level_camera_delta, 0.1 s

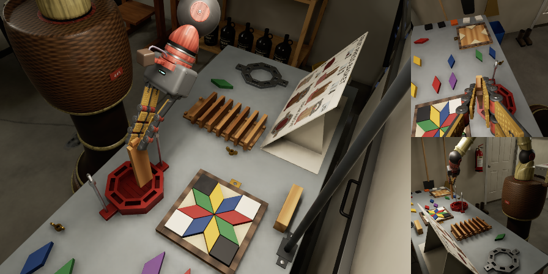R -125 462 391, -43 76 -49, -75 1 67, 11. Base. Camera 719, 2 75 66, 100 -3 0

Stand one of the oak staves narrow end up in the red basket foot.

R501534498500498501489 B500500500
